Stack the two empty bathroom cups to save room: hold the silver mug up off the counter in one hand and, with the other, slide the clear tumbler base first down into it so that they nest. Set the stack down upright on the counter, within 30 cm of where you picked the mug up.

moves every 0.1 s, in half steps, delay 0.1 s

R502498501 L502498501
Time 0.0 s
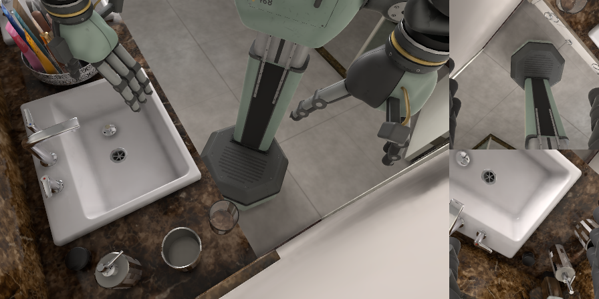C562 R449596336500600499593500463126t500425645i523574647m500574647r477574647e431514408 L552580303500600501407500537126t500576645i523426647m500426647r477426647e621501335

R502500501 L502502501
R501508503e501510496 L502508504e497510498
R502518504e499522497 L502518504e498520499
R502528504e502530497 L501528503e496530499
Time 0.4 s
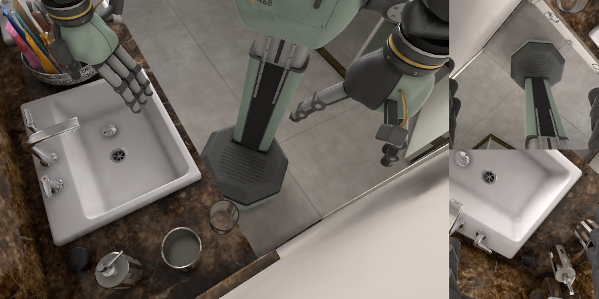C562 R449598336500600499593500463126t500425645i523574647m500574647r477574647e430516408 L553582303500600501407500537126t500576645i523426647m500426647r477426647e621503335

R502534501e502536497 L502536501e497538498
R502542501e501542496 L502542501e498544496
R502550501e499548494 L502550501e497548493
R501548503e499546494 L502548504e498546496
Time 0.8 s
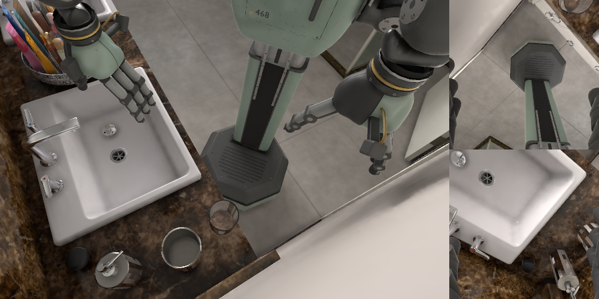C562 R449606336500600499593499463126t500425645i523574647m500574647r477574647e430523408 L552591303500600501407500537126t500576645i523426647m500426647r477426647e621509335

R501546503e501544496 L502546504e498544496
R503542502e501542496 L501542503e498542496
R503538502e501540496 L502538501e497542498
R503538502e501542496 L502538501e497542498
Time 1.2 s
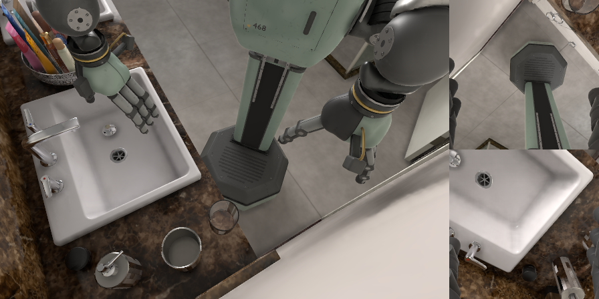C562 R449616336500600499593500463126t500425645i523574647m500574647r477574647e430532408 L552601303500600501407500537126t500576645i523426647m500426647r477426647e622519334

R502536501e502542497 L503538502e496540499
R501540503e502542497 L502540504e497542498
R501538503e502540497 L501538503e496542499
R502540501e501542496 L501540503e497542498
